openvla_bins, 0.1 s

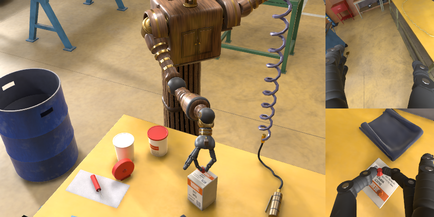R 182 266 1659, -6 100 -7, -100 -7 -2, 7, tips 0 -13 144, 23 85 143, 0 11 146, -23 82 144. L 877 -536 1847, 80 60 0, -56 75 -36, 126, tips 0 76 145, 23 -74 147, 0 -74 147, -23 -74 147. Camera 1493, -4 -78 -63

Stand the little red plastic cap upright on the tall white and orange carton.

129 128 128 128 128 128 0 128 128 128 128 128 128 128 128 128 128 128 128 128 127 129 128 128 128 255 128 128 128 128 128 128 128 128 128 128 128 128
